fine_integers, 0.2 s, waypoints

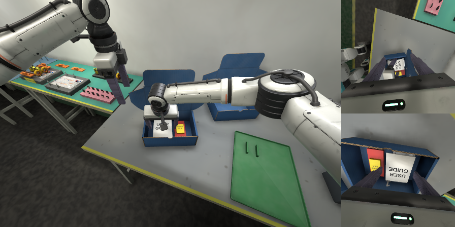R 534 37 60, 26 1 -97, -3 100 0, 112. L 547 178 261, 7 0 -100, 100 4 7, 90. Base. Head 0 47. Camera 150 -1 563, 68 0 -73, -1 -100 0
53400,3691,5976,-385,28798,97,11225,54729,17835,26111,21387,22285,757,8967,0,0,0,-55,8201

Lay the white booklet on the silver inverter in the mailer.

53397,3193,10676,-779,28793,21,11238,58588,17015,27114,21753,22469,199,8967,6,1,-2,-49,8201
